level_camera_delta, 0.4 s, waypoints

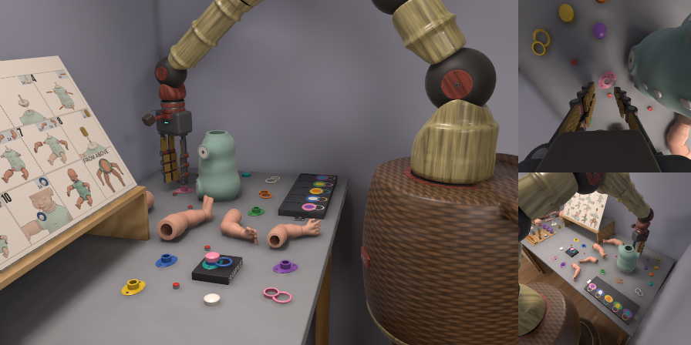R -228 388 1260, 0 100 0, 77 0 -63, 40. Base. Camera 437, 0 29 96, 100 1 0

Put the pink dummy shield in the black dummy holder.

R515500508500558499500 B500500500
